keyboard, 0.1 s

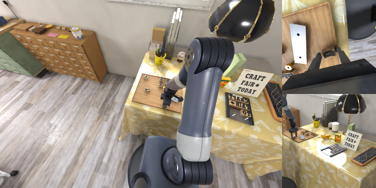R 182 718 391, 0 100 1, -21 1 -98, 54. Base. Camera 751, 0 83 56, 100 0 0

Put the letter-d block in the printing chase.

> x19
